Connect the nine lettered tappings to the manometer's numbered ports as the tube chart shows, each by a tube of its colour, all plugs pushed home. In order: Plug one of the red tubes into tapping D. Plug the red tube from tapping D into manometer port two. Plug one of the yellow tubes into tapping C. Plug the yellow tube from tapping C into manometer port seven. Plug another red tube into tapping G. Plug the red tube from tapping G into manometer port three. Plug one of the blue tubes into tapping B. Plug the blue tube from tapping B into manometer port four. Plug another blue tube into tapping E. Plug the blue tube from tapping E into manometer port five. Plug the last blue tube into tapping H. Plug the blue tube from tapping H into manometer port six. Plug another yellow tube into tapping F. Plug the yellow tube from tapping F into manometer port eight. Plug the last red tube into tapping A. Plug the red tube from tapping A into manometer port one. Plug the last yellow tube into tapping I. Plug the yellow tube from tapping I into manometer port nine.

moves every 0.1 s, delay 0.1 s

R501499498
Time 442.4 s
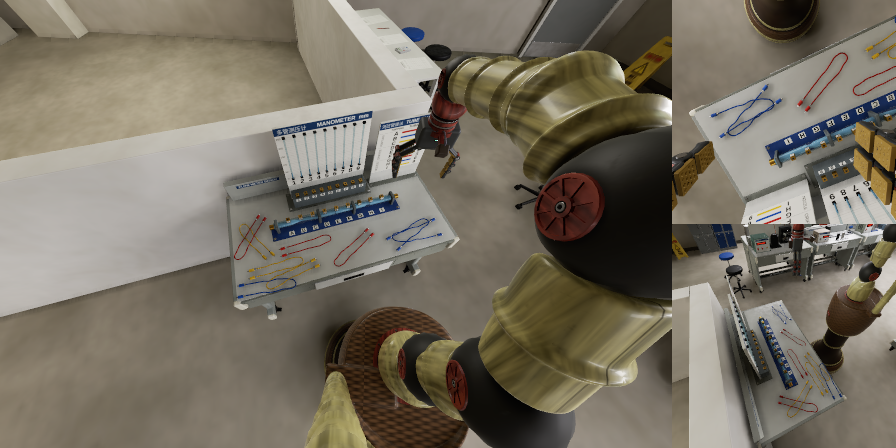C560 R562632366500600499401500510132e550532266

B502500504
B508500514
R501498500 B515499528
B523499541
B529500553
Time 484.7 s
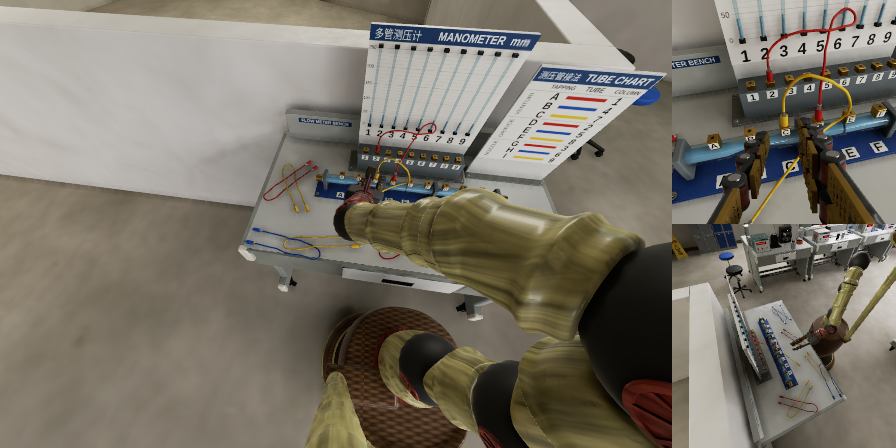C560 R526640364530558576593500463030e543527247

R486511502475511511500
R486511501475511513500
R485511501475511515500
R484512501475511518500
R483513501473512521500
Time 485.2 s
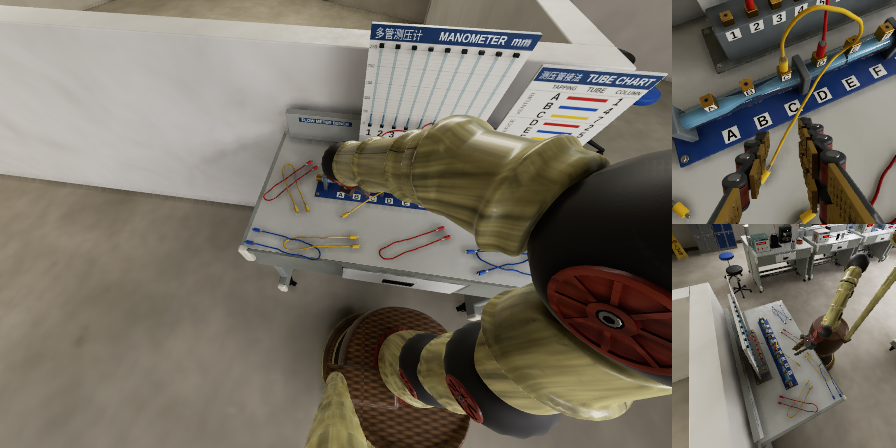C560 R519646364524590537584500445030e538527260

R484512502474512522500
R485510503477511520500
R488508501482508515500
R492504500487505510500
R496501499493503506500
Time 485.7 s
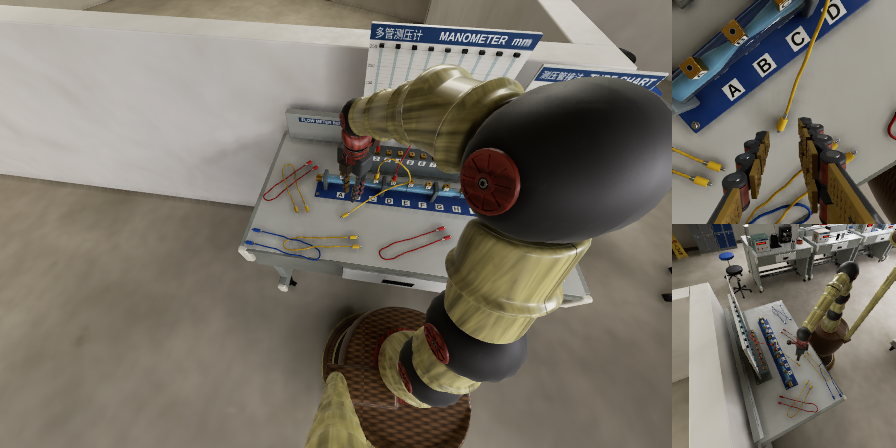C560 R511652365497600497572500430030e537532278

hold
R501499499
hold
hold
hold
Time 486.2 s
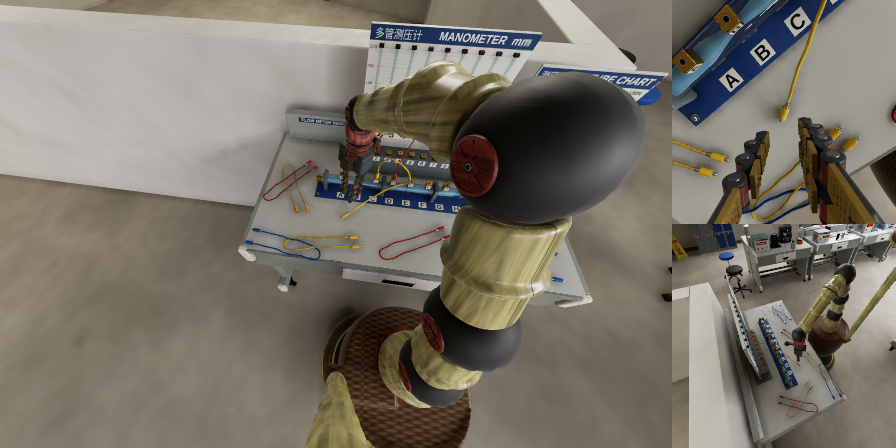C560 R510652365493600493571500429030e537532280

R501509499501504498500
R501521498502509496500
R501538496504517493500
R502548496506521491500
R502548496506520492500
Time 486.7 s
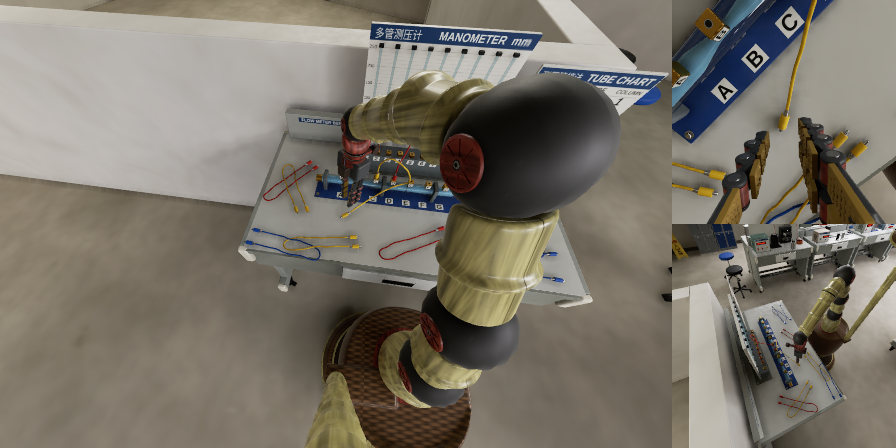C560 R511664364500600497557498418030e534535284

R502541496506517494500
R502529497504510496500
R501519498502504498500
R501510499
R501506499
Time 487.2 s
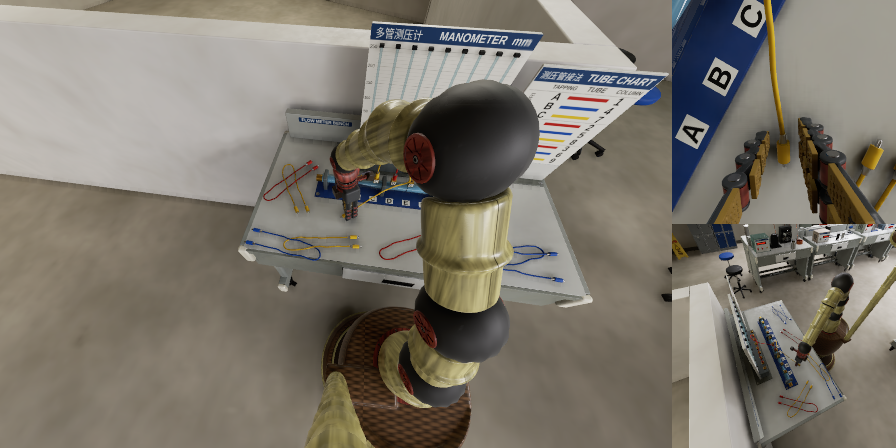C560 R511681363508600502540499408030e530539290

hold
hold
R501501499500500500470
hold
hold
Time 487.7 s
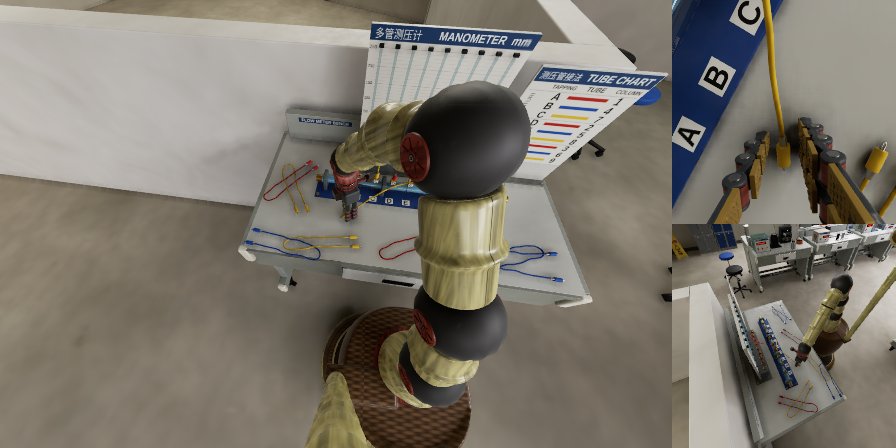C560 R511682364508600502540499408030e530539291

hold
hold
hold
hold
hold
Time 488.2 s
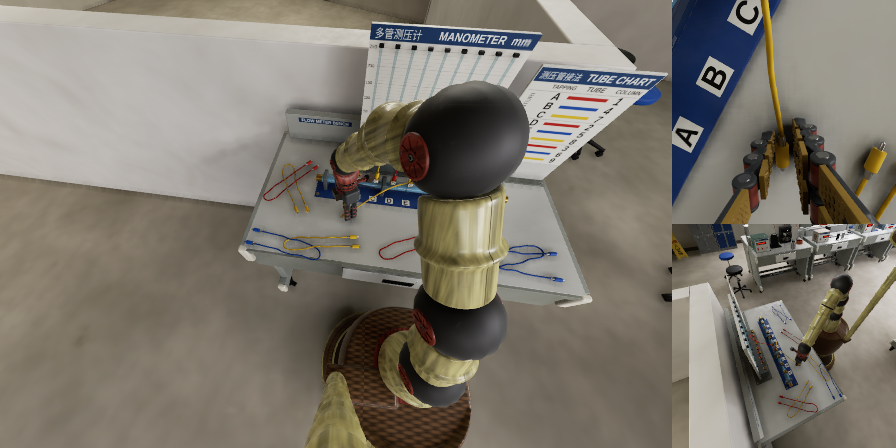C560 R511682363508600502540498408013e530539291

hold
hold
hold
hold
hold
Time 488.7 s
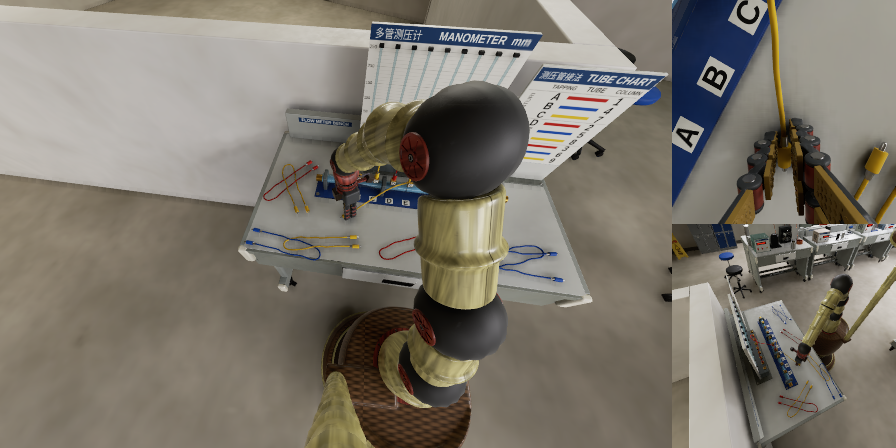C560 R511682363508600502540499408012e530539291

hold
R501492500
R502483501501500499500
R508469504503499496500
R515459507505497492500
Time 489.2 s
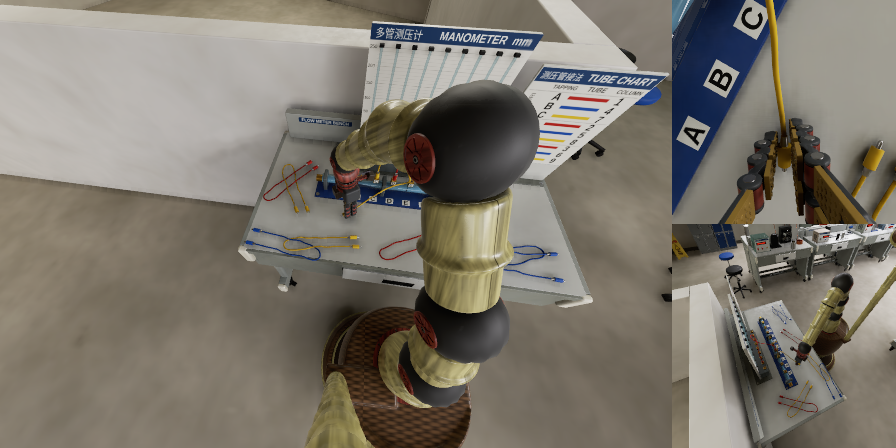C560 R513677364510599504540499409012e531537287

R525452513508495487500
R534449518510494482500
R540447523512493478500
R544448525513493475500
R546449525513493473500
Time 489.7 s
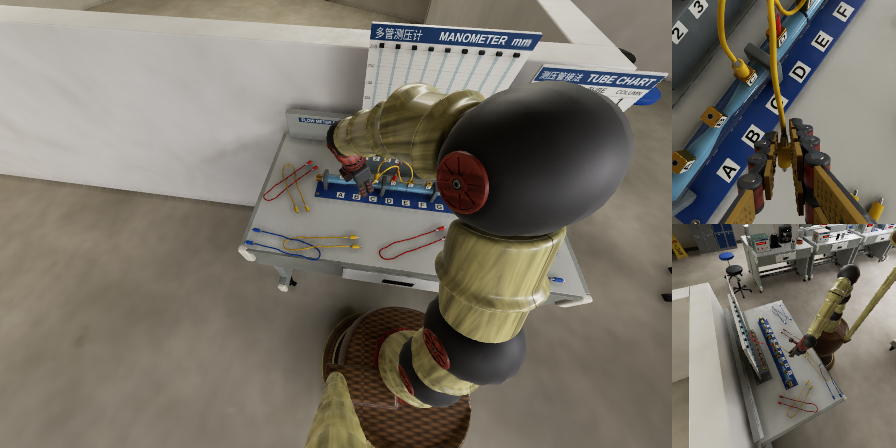C560 R529651374538589524551501414012e534531276

R546449525513493472500
R546449526512493472500
R546453526512493474500
R548463527512492477500
R551475528512491481500
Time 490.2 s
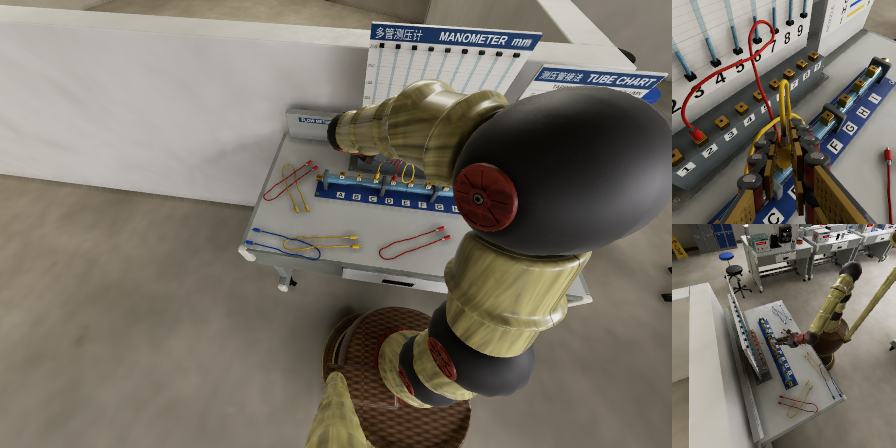C560 R553628388567558546561493421012e536530273

R554491531511489486500
R556504532511488490500
R557513532511487493500
R556517531511486494500e520511528
R552521528511487495500e522515534
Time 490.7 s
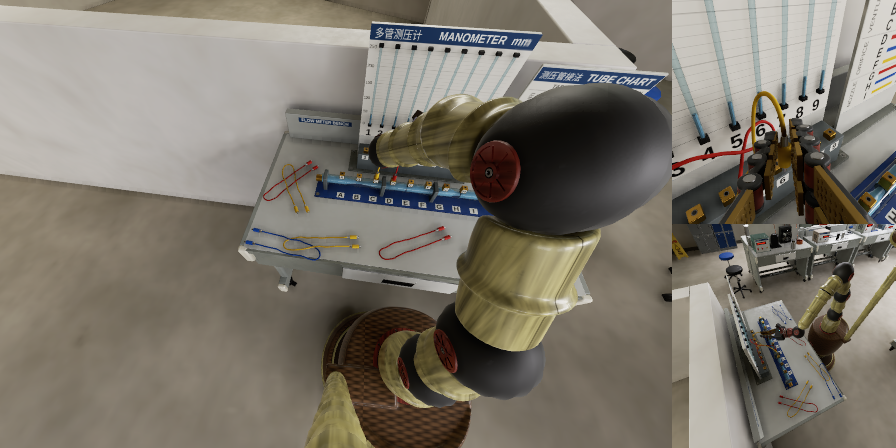C560 R581630405563535569575495434012e544534281

R546526525510488495500e523521539
R536530519508491496500e521524539
R526530513506494497500e518523537
R514526506503497498500
R506520501
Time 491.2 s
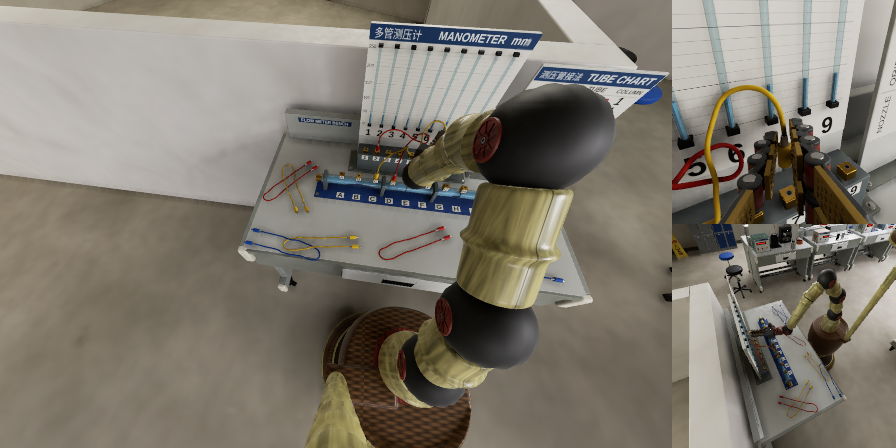C560 R597644414555523581583498444012e552543297

R502510499
hold
hold
hold
R501505499
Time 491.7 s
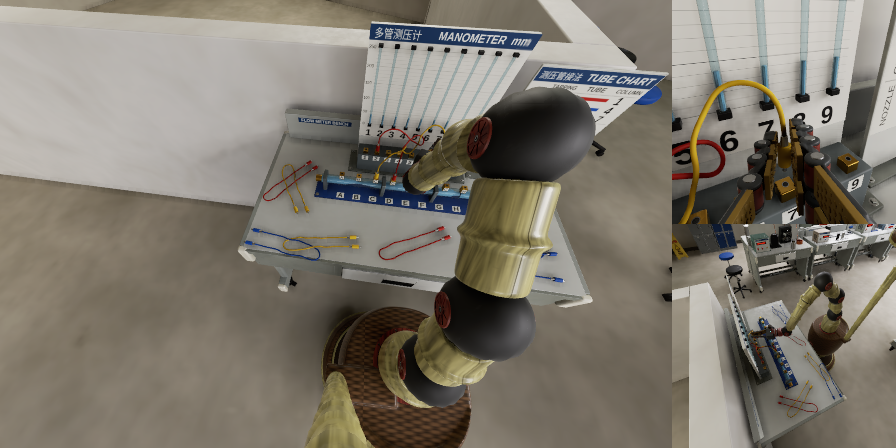C560 R597647414555523581583498444012e553545299

R501510498
R501511498
R500508499
R500506499
R500505498
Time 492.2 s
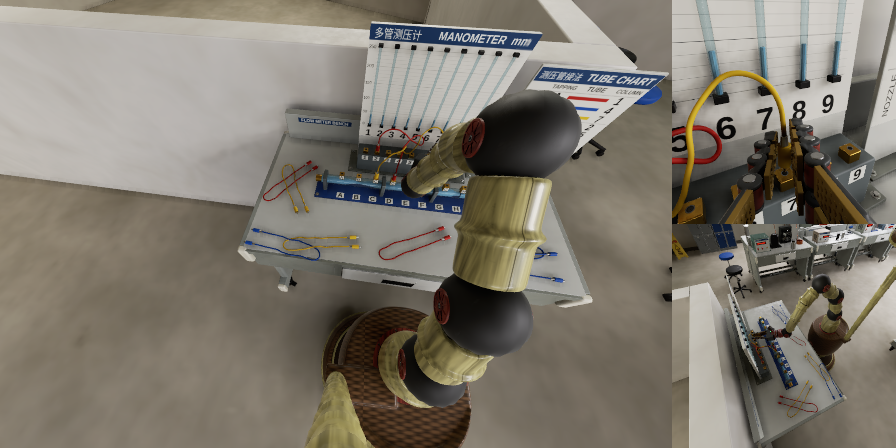C560 R597652414555523580583497444012e553548302

R501505499
R501505499
R501504499
hold
hold
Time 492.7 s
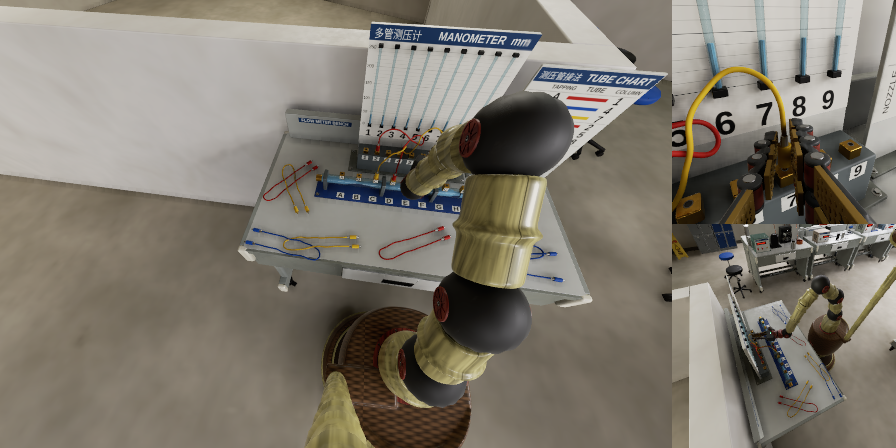C560 R598653415555522581583498444012e554549304

R500506498
R500509498
R500511498
R500512498
R500514498
R500512498
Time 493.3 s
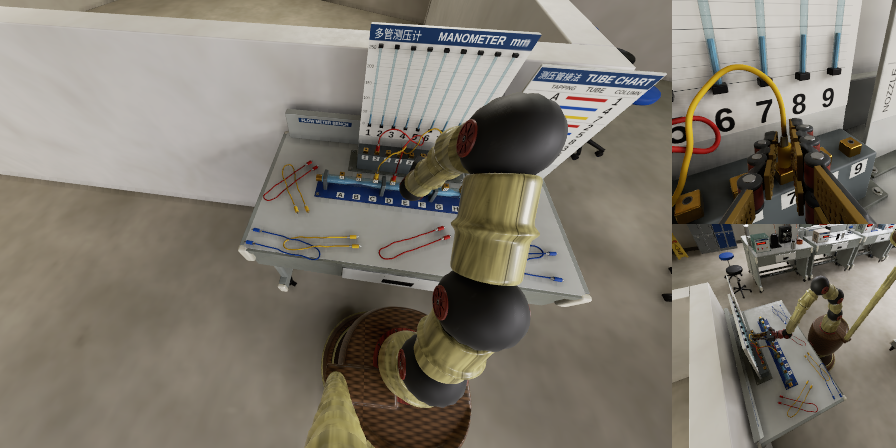C560 R597655415555521581583498444012e554550306

hold
hold
R501514498
R501516497
hold
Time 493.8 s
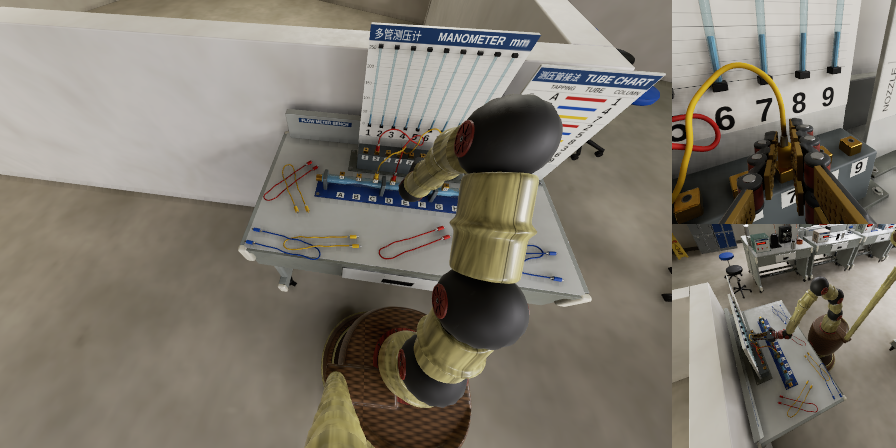C560 R598655416555519581583498444012e554551308

hold
hold
R501507498497500502510
R501500499497500502511
R501498499
R501498499
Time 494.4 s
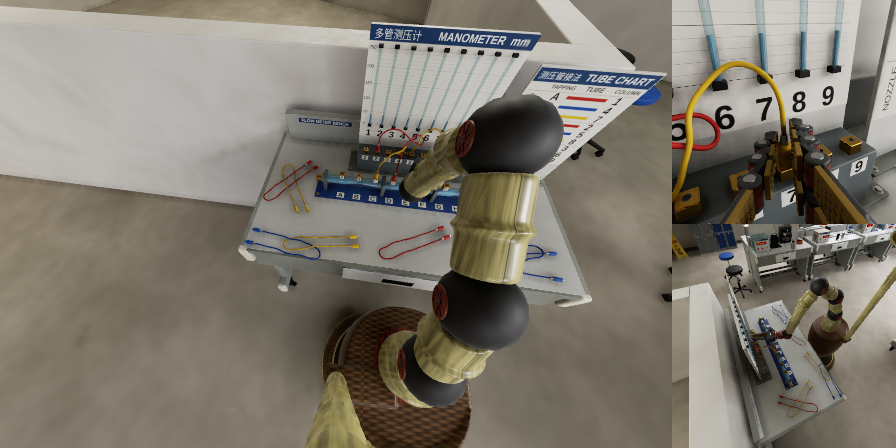C560 R597655415555521581583497444014e554550305

hold
hold
hold
hold
hold
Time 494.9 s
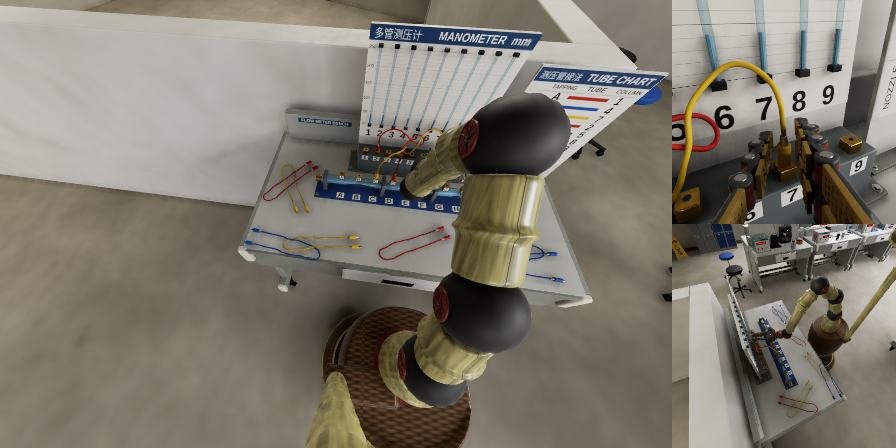C560 R597655414555522581583498444023e554549304

R497495494
R493490488
R488479480
R485470475499500500507
R481461470497500502500
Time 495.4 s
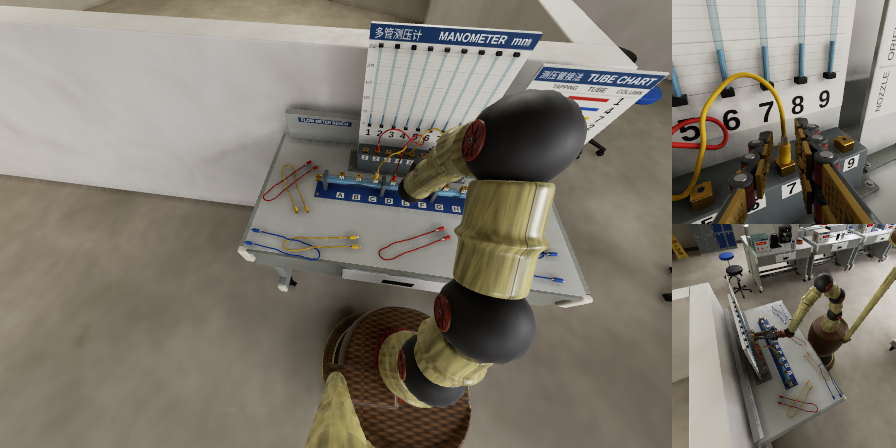C560 R593648407555523581583497444023e551543295

R478457465495500504500
R474458459492500506500
R471464455489500507500
R470470453486500509500
R470475454485500510500
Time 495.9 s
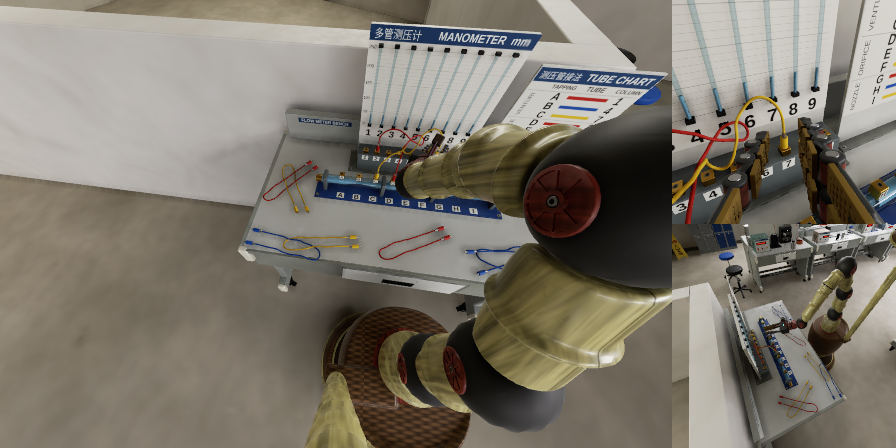C560 R579629387552540576583498444030e546527260

R472478456486500510500
R473481459486500509500
R475484462486500510500
R476487464486500511500
R480491466488505514500
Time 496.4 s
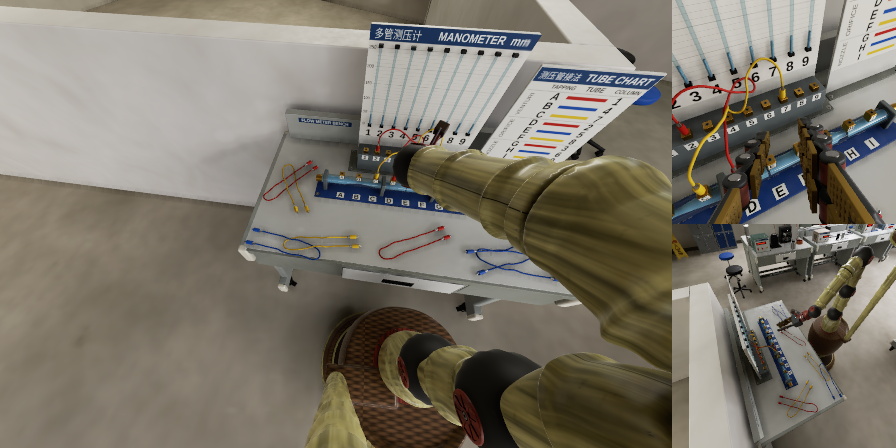C560 R565620366543564563583499444030e548524232

R486495468490511517500
R494502474495521521500
R504509479501530524500
R512514485506539524500
R517517488508544523500
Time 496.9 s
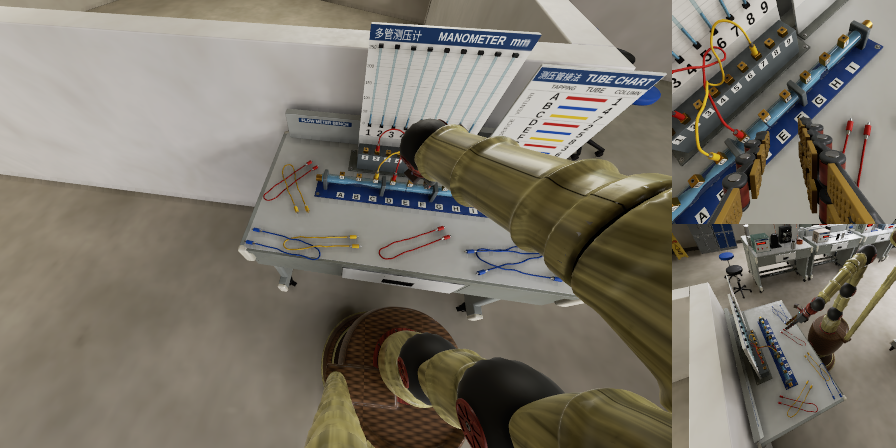C560 R563622354538581545549523416030e548525227

R519519489509546521500
R519518490510547519500
R519518489511548517500
R519518489511549516500
R519518489512549515500
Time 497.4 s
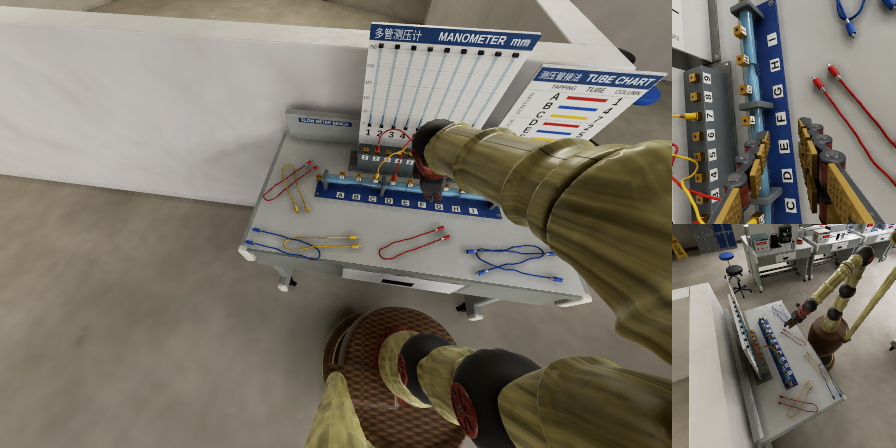C560 R572633349540588527461543418030e547524236

R519517490512548515500
R519518490512548515500
R518518490512548516500
R518517490512548516500
R518517490512548515500
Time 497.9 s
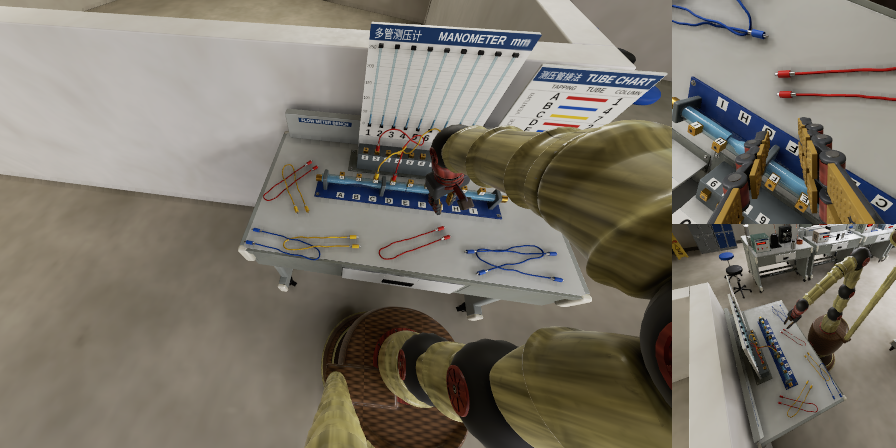C560 R581643344532594515406534489030e547524244

R518517490510549515500
R517517491508549514500
R517517491507549513500
R517517491506549512500
R516515491504545511500
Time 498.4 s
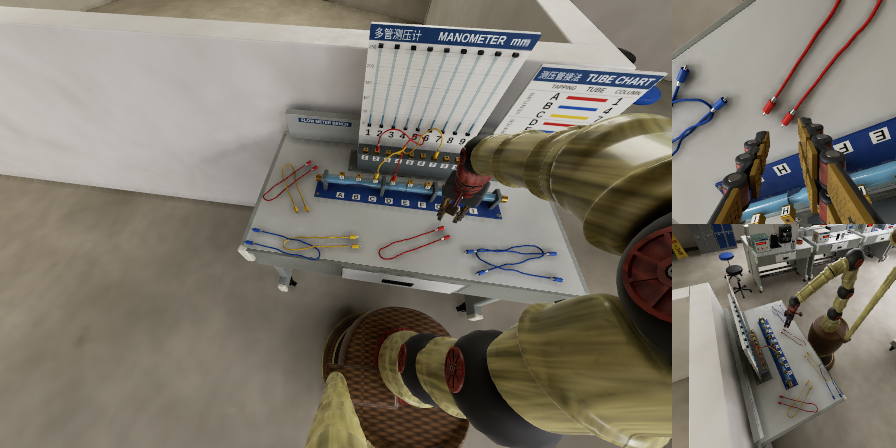C560 R590652339517598507430507571030e551525252

R513513492502539509500
R510509494501529506500
R506505496500519503500
R503502497500510501500
R501500498
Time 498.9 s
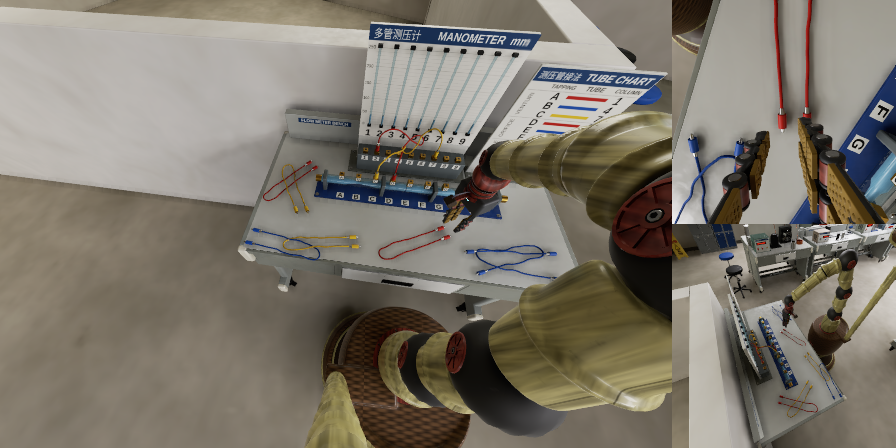C560 R594657337509600502470501595030e554526257

hold
hold
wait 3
R499499499
hold
hold
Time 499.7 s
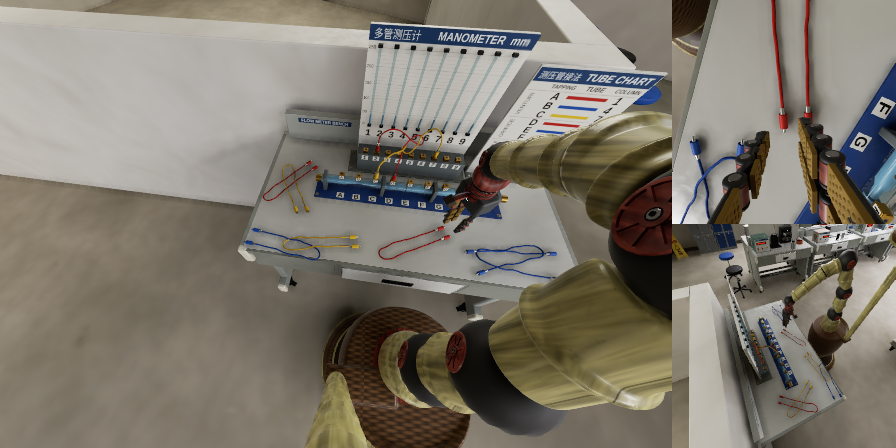C560 R594657337510600502470501596030e554526257

hold
R501511499500500500497
R503525499500499500497
R505541499
R506548500501499500497
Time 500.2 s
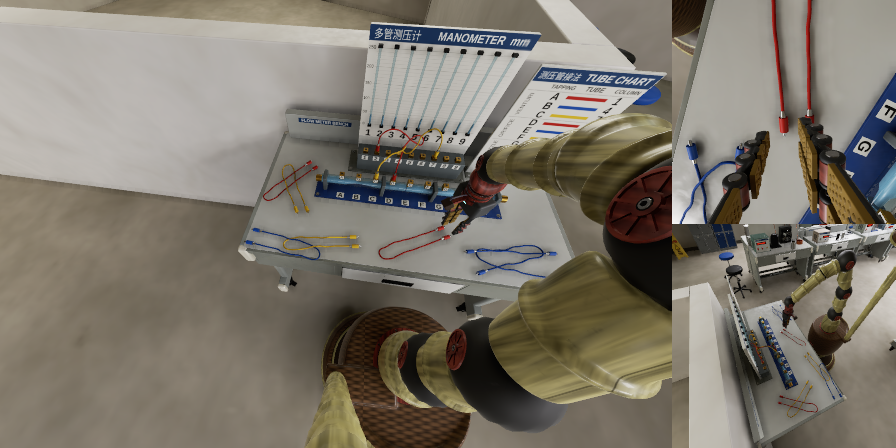C560 R595664337510600502470501595030e557528264

R504543499501499500500
R502530499501499500497
R500516499501499499497
R499509498
hold
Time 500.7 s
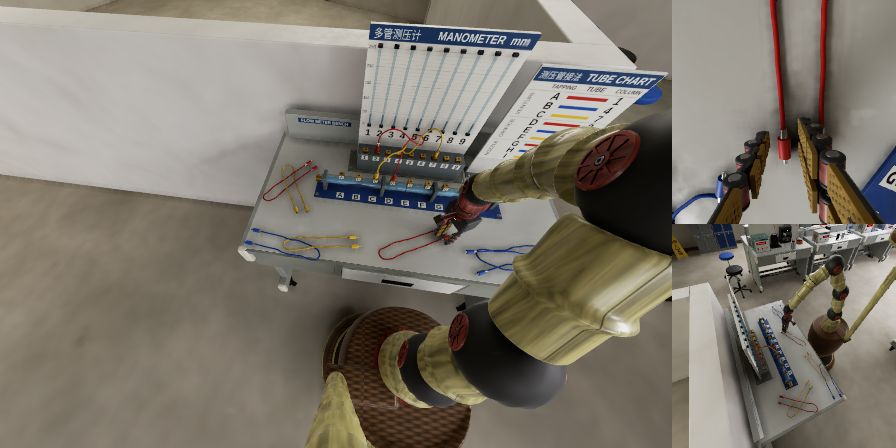C560 R596682337510599502468501595030e562532274

R500500499
hold
hold
hold
hold
R500500499500500500473
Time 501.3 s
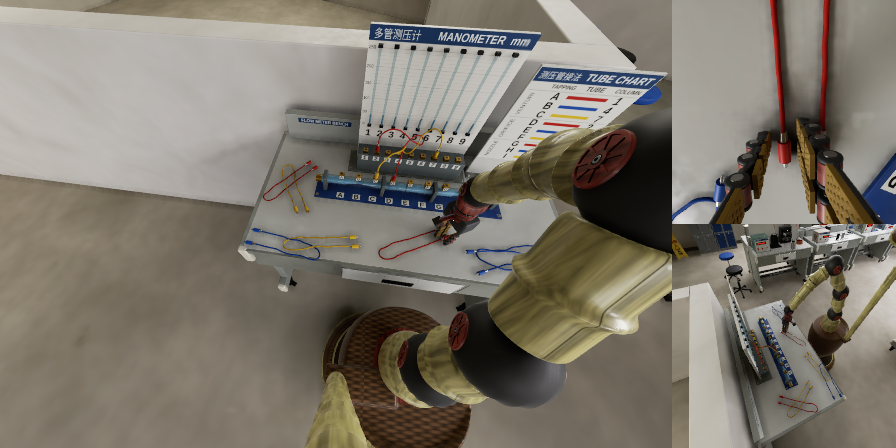C560 R596682337510599503468500595027e562532274

hold
hold
hold
hold
hold
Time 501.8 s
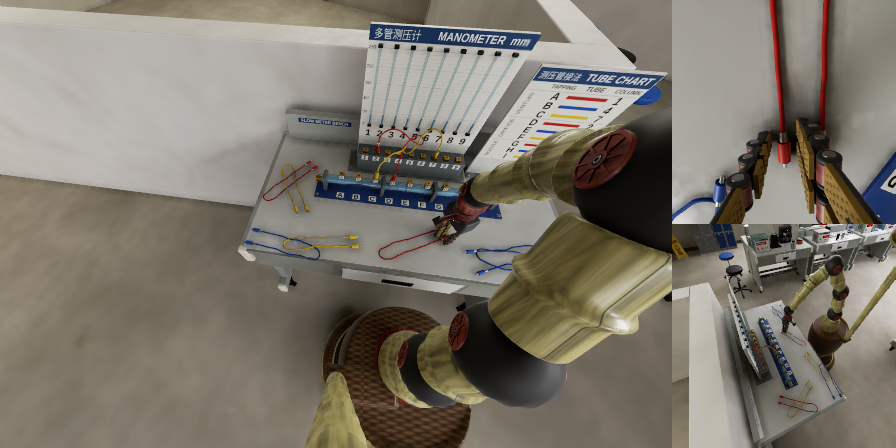C560 R596682337510599503468500595021e562532274

hold
hold
hold
hold
hold
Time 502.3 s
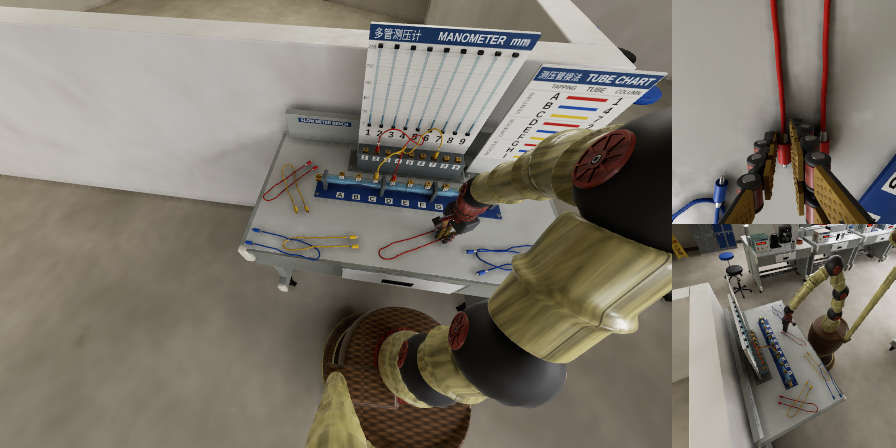C560 R596682337510599503468500595012e562533274

hold
hold
hold
R500491500
R500482500501502501500
R500469504504505503500
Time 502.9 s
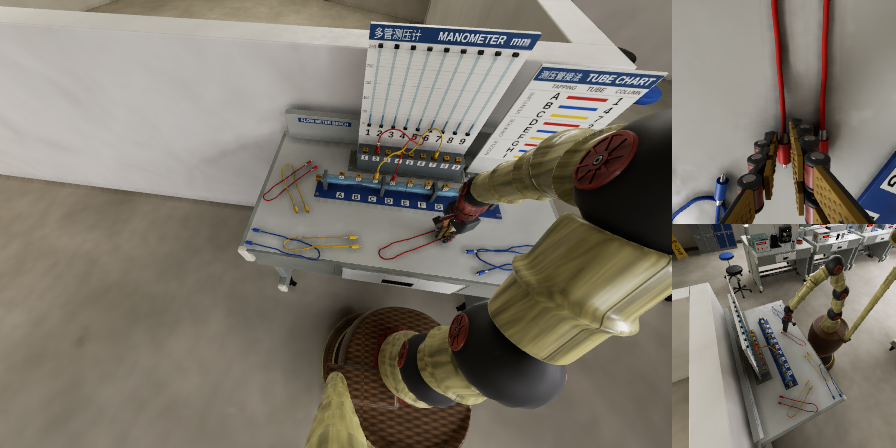C560 R596679337509600503469500595012e561532271

R501460507508509505500
R501451513513516510500
R501445518517522515500
R502443522519526520500
R503444524520528523500
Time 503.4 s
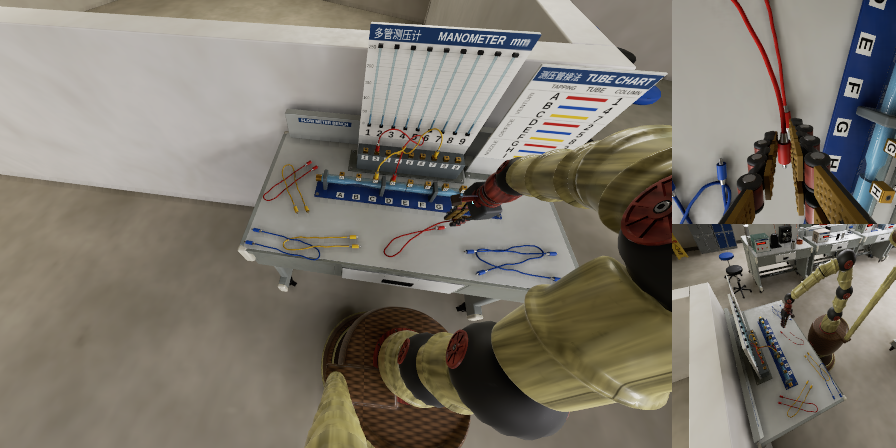C560 R597655345494596526502474596012e556526255

R503445525519528526500
R503446526518527528500
R503453526518526528500
R503464525518526527500
R503478524518526524500
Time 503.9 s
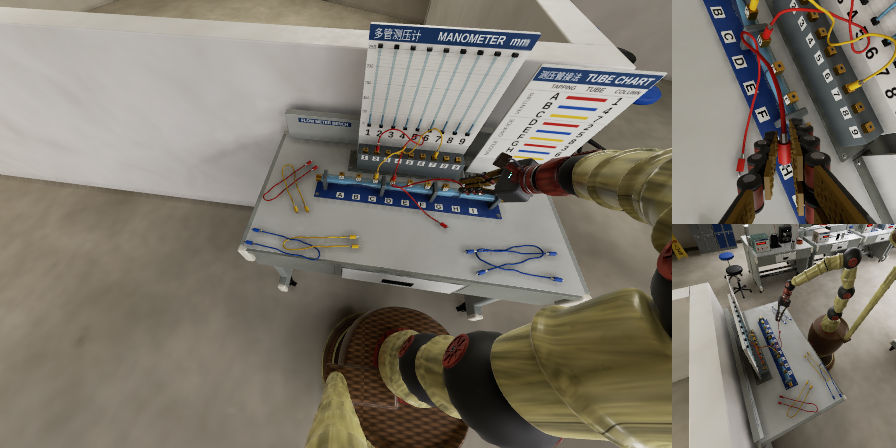C560 R598631358475574562560462570012e554526249

R504491524517526521500
R504505522517525518500
R504512521517524516500
R504516519518522517500
R505517519518520518500
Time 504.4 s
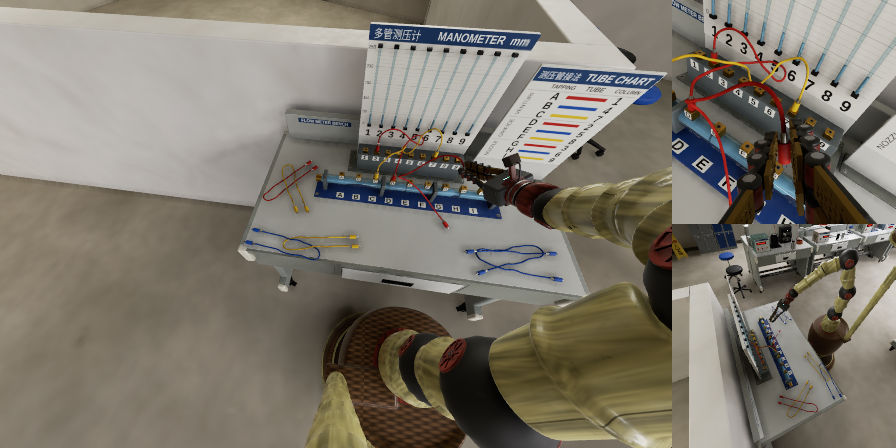C560 R600632371488544589592473527012e559529253

R505521518519518518500
R505526518519515517500
R504530513516511514500
R503531509512508511500e532530547
R501526504507504507500e524523537
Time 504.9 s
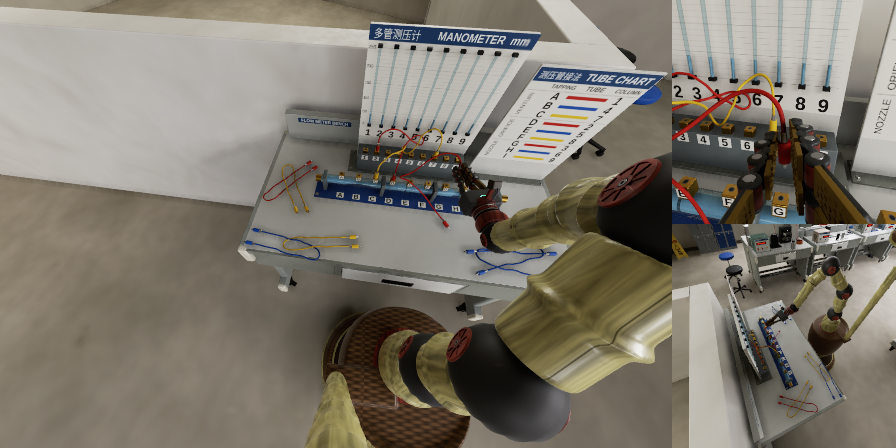C560 R603645379502515599600495499012e573541274

R499520500
R498510498
R498503498
hold
hold
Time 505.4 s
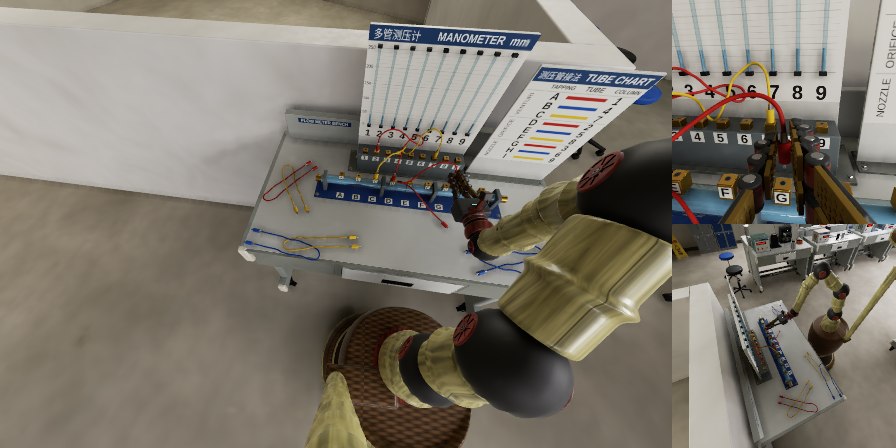C560 R603651379502513599600498498012e577545279

hold
hold
R499505499
R498510499
R498511500
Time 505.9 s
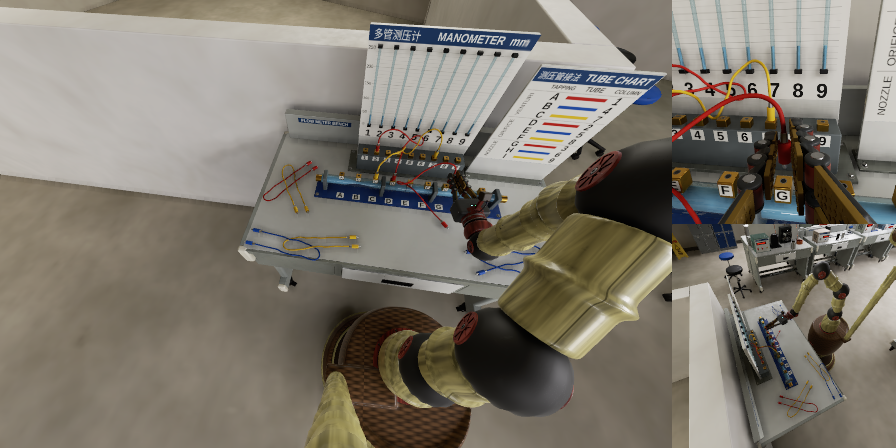C560 R603654379502513599600498498012e579546281

R499508500
R499506499
R500505498
R500504499
R500505499500501500500
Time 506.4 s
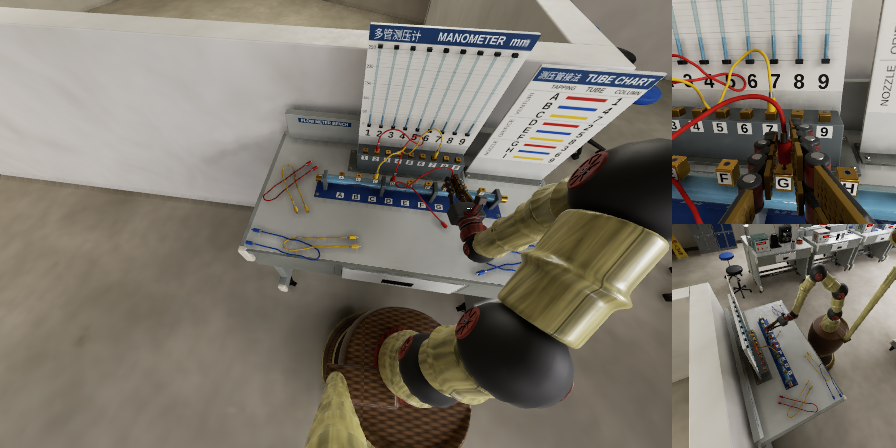C560 R602657379502513599600498498012e581549284

hold
hold
hold
hold
R500504499
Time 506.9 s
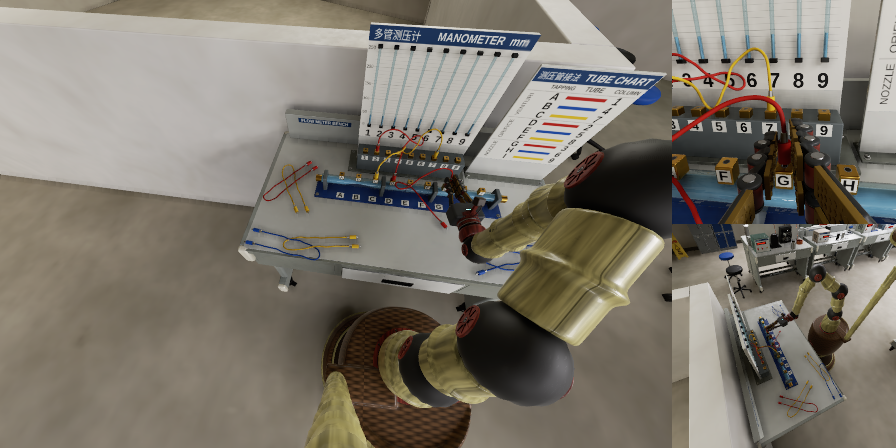C560 R602658379503512599600498498012e581550285

R500507498
R500510498
R500511498
R500511498
R500511498
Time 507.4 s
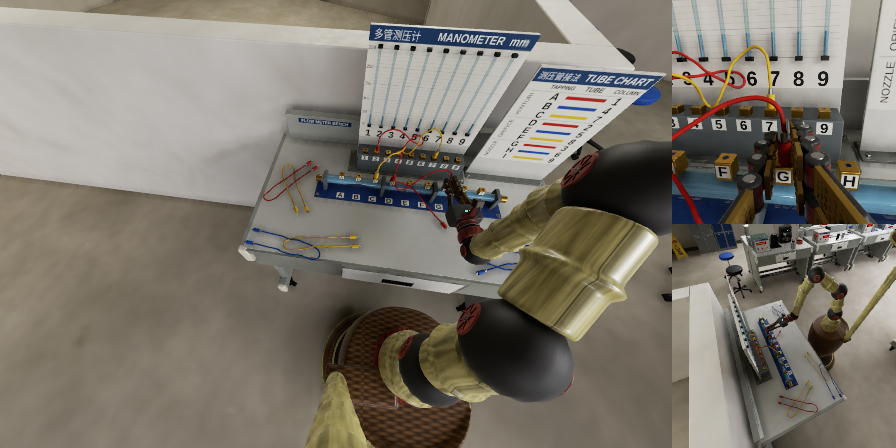C560 R603659380503510599600497498012e583552287

hold
hold
R500505499496500501510
R500499500496500501511
R500498500
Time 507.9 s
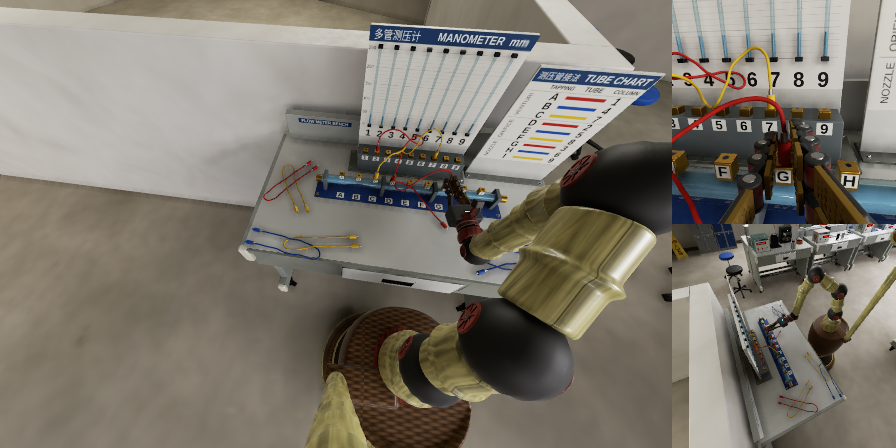C560 R602659380502511599600498498012e582551287

hold
hold
hold
hold
hold
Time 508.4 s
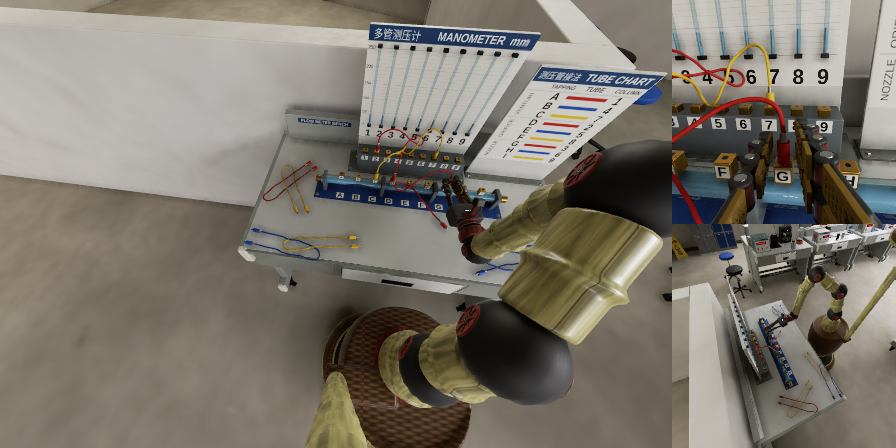C560 R602659379503513599600498498023e581550285

hold
R499495493
R499489486
R499478478
R499469473499500500507
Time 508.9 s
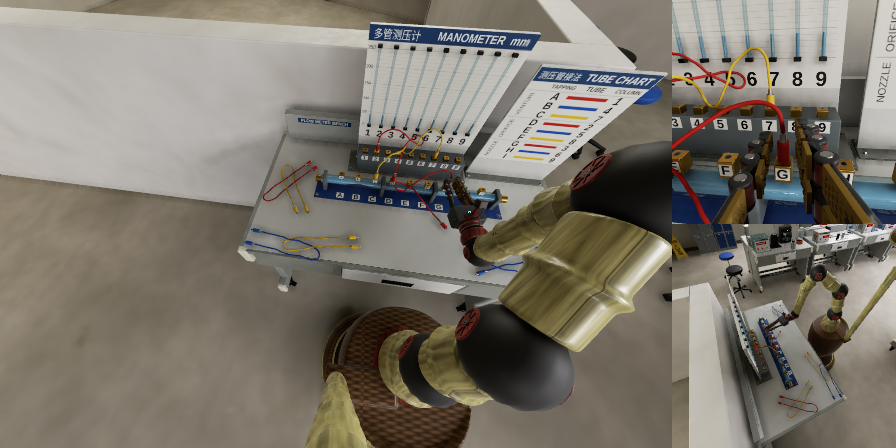C560 R602655374503513599600498498023e579547279

R499462468496500500500
R498460465492499500500
R497466464487498500500
R497477466482496501500
R497491474479491502500e467484463
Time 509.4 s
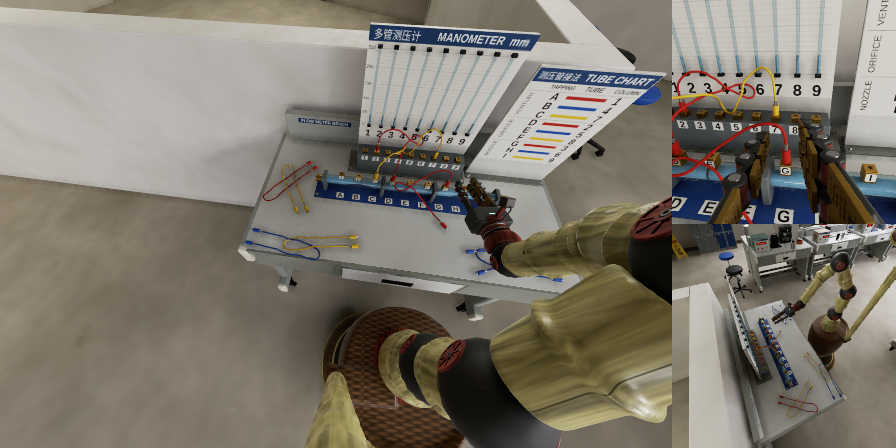C560 R601639358500530596600499501030e560530253

R497502483477487503500
R498511493475484503500
R498514499474483502500
R498516501472484499500
R498515500471487494500
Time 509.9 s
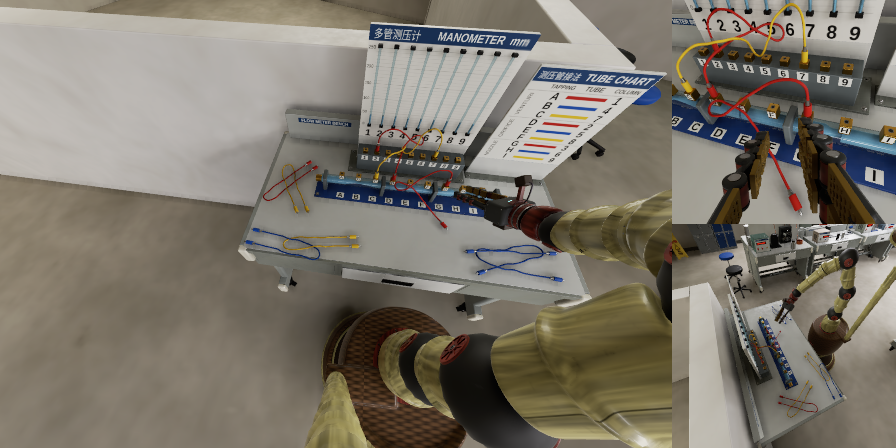C560 R599644354476566571596509525030e559527252

R498512500471490489500
R498510500471491485500
R498508500471492483500
R499508501471492482500
R500508501472493484500
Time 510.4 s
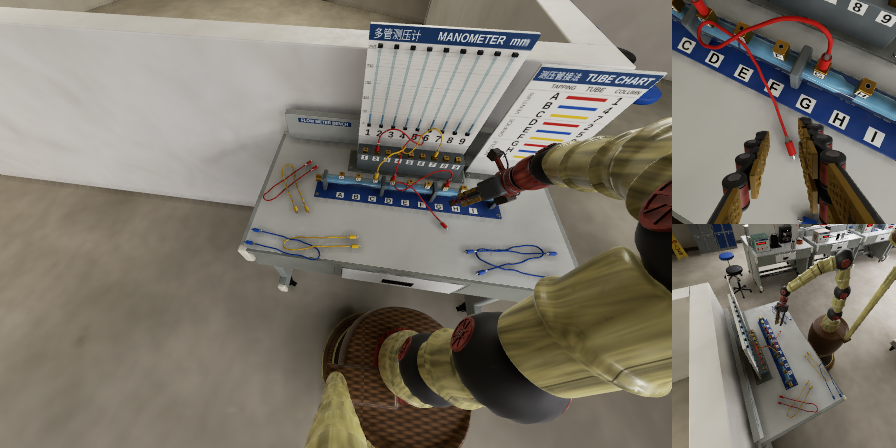C560 R599650353488596524593502538030e560527261

R500507500474493486500
R501504500480495490500
R500502500486496493500
R500501499493498496500
hold
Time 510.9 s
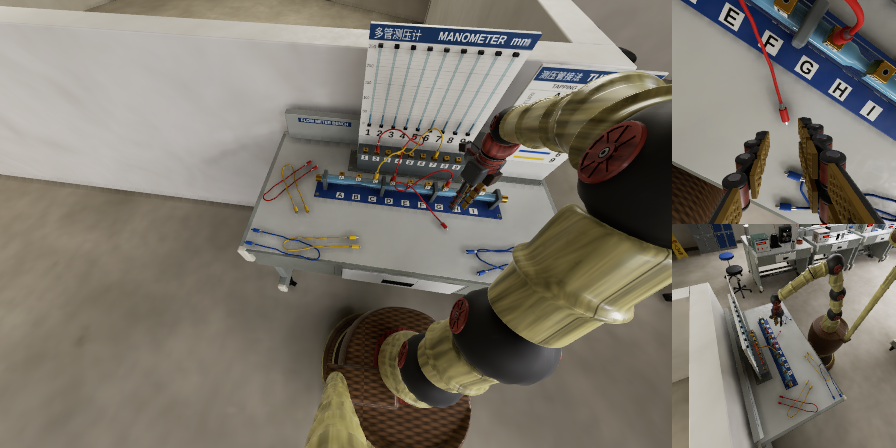C560 R599653353503600492589501545030e561531274

hold
R500508499501498501500
R499521499503495502500
R499538499505492503500
R499548499506490504500
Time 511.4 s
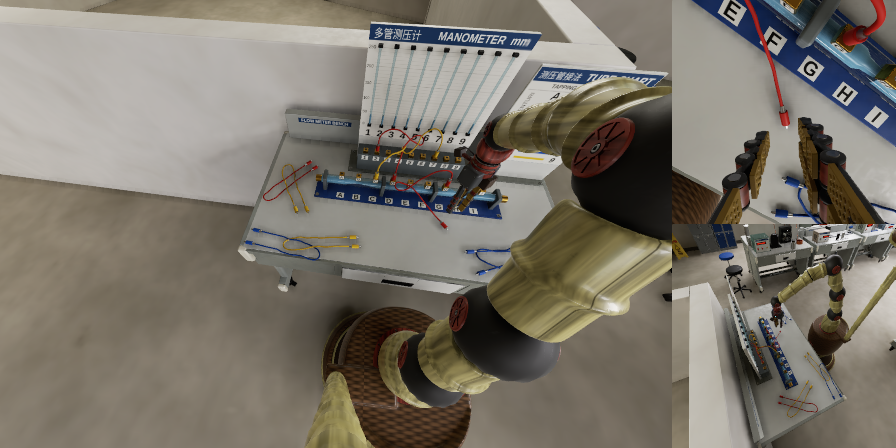C560 R599661353502600496586501550030e563532277

R500549498506490504500
R500542498506492503500
R500529498504495502500
R499519498
R499511500
